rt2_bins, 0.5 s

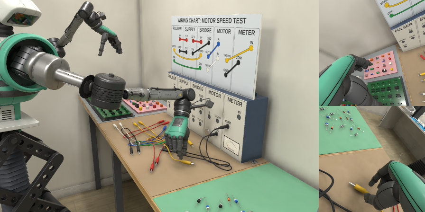R 392 -585 36, 4 -10 -99, -95 -31 0, 7, tips 15 31 124, 15 62 125, 7 43 74, -10 40 66, -21 39 60. L 489 -39 353, 0 0 -100, -100 0 0, 96, tips 15 12 123, 21 -106 124, 4 -106 125, -13 -107 122, -28 -104 102. Base. Camera -292 -1152 510, 67 67 -31, 70 -71 -1

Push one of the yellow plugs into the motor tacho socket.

0 129 125 113 129 128 126 234 128 128 128 128 128 128 128 128 128 128 128 128 128 128 128 128 128 128 128 128 128 0 128 128 128 128 128 128 128 128 128 128 128 128 128 128 128 128 128 128
